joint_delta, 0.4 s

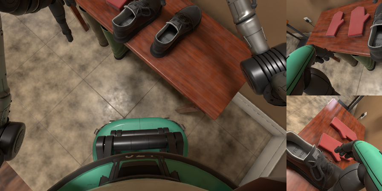R joints 65 21 -36 89 47 -74 -11, 658 -58 165, 0 1 -100, 69 72 0, 96, tips 15 -12 123, 21 106 124, 4 107 125, -12 107 122, -28 103 103. L joints 34 27 -14 133 17 -97 28, 529 188 202, 0 0 -100, -100 0 0, 96, tips 15 12 123, 21 -106 124, 4 -106 125, -13 -107 122, -28 -104 102. Torso joints 53. Camera 235 -4 549, 16 -3 -99, -5 -100 2

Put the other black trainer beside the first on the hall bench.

R536422465401456543509500t500500501i500500500m500499501l500501500 L500500500500501500500500
